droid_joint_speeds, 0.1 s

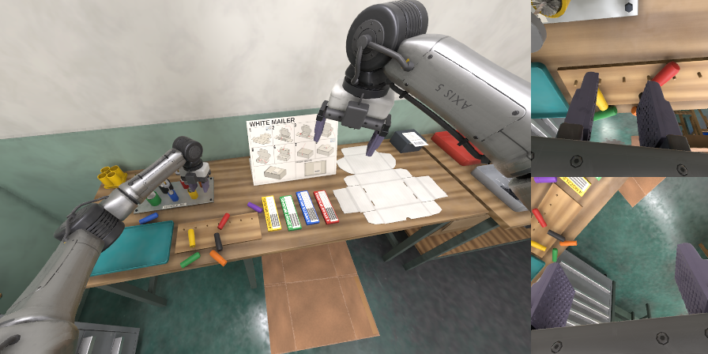R joints 110 5 -87 61 -75 103 -121, 582 19 491, 0 0 -100, 0 -100 0, 94. L joints 46 50 -39 75 68 -103 -148, 539 459 138, -15 -9 -98, 34 -94 4, 38. Torso joints 395. Camera 230 32 741, 59 27 -76, 42 -91 0

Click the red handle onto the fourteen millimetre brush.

[0.00, -0.01, 0.00, -0.02, 0.00, 0.00, -0.01, 0.00, 0.06, -0.34, -0.37, -0.18, 0.33, -0.03, -0.54, 0.60, -0.002]
